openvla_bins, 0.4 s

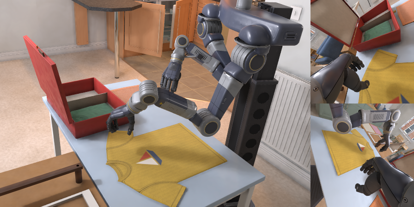R 85 -56 1411, -6 87 48, -37 43 -82, 44, tips 15 18 124, 21 77 125, 4 77 125, -12 78 122, -27 80 109. L -132 106 1183, -6 88 48, 89 26 -36, 45, tips 15 -17 124, 21 -77 125, 4 -77 125, -12 -77 122, -27 -80 109. Base. Camera 776, 6 -88 -48

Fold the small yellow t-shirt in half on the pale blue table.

145 155 112 131 75 100 119 128 128 128 128 128 128 128 128 128 128 128 128 128 128 128 120 140 125 126 162 146 120 128 128 128 128 128 128 128 128 128 128 128 128 128 128 128 128 128 128
